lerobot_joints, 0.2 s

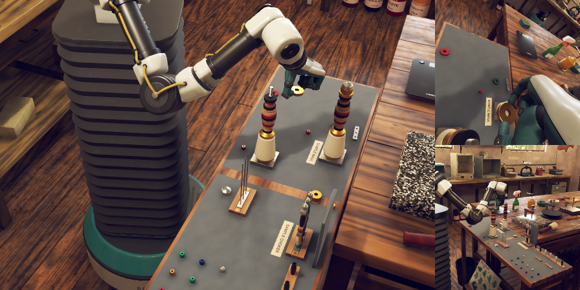R joints 25 37 110 61 -99 -22, 476 -314 1080, -4 -3 -100, 71 70 -5, 17, tips 18 24 107, 18 68 108, 7 45 63, -10 43 56, -22 41 51. Torso joints 451. Base. Camera 332 -1408 1895, -4 74 -67, 100 6 1
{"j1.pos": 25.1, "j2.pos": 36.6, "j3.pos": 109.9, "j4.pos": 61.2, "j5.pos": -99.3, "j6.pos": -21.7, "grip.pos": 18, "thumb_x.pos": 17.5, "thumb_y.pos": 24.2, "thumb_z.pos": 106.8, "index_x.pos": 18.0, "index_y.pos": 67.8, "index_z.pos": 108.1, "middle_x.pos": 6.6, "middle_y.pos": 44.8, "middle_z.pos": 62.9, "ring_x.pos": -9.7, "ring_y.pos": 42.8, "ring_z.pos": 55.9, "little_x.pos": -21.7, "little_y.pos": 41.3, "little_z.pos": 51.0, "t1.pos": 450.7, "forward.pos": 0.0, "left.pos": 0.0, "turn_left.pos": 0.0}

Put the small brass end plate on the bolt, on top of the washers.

{"j1.pos": 26.3, "j2.pos": 44.7, "j3.pos": 109.1, "j4.pos": 77.8, "j5.pos": -99.9, "j6.pos": -31.1, "grip.pos": 2, "thumb_x.pos": 17.9, "thumb_y.pos": 32.7, "thumb_z.pos": 103.9, "index_x.pos": 19.3, "index_y.pos": 58.0, "index_z.pos": 104.0, "middle_x.pos": 6.6, "middle_y.pos": 44.9, "middle_z.pos": 63.0, "ring_x.pos": -9.8, "ring_y.pos": 43.1, "ring_z.pos": 55.7, "little_x.pos": -20.9, "little_y.pos": 40.5, "little_z.pos": 51.6, "t1.pos": 450.7, "forward.pos": -0.1, "left.pos": 0.0, "turn_left.pos": 0.0}
